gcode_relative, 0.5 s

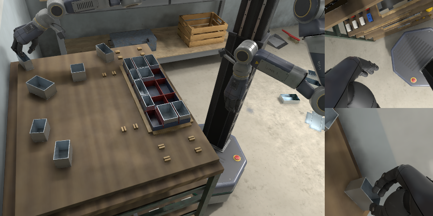R 545 -721 961, 8 -43 -90, 98 -14 15, 18, tips 15 30 124, 24 63 126, 7 64 125, -10 40 66, -22 40 60. L 140 88 880, -60 23 -76, -75 15 64, 96, tips 15 12 123, 21 -106 124, 4 -106 125, -13 -107 122, -28 -104 102. Base. Camera 1005 242 1576, -61 -37 -70, -56 82 6

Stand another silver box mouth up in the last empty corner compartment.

T1 G91 G1 X-1.0 Y0.9 Z-21.3 A0.0 B-0.4 C-0.5 S0.0
T1 M100 (thumb) 0.0 8.9 0.0
T1 M100 (index) 0.1 -11.6 0.2
T1 M100 (middle) 0.0 -9.6 0.1
